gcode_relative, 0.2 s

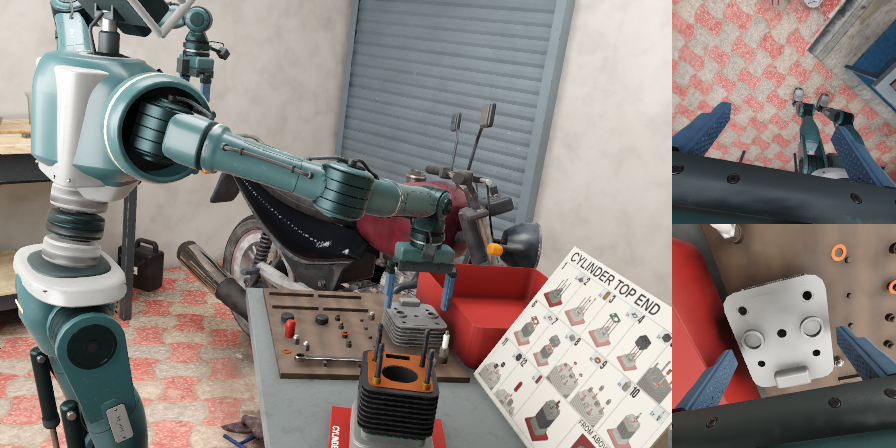R 556 -348 83, 0 0 -100, -91 42 0, 108. L 356 348 372, 0 0 -100, 0 -100 0, 110. Base. Camera -396 -1345 592, 57 78 -26, 82 -56 12

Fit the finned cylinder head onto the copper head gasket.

T1 G91 G1 X-0.1 Y0.1 Z-16.6
